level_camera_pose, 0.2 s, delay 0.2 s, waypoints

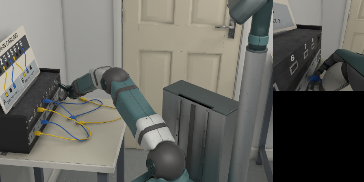R -351 889 1688, -64 76 13, 15 -4 99, 7, tips 16 32 124, 15 62 125, 7 45 63. Base. Camera 949, 1 44 90, 100 -1 0
R412722672436576513515496599007t500500500i500500500m500500500 B500500500

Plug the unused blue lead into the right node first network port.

R416723671436576513515496599010t500498500i500501500m500500501
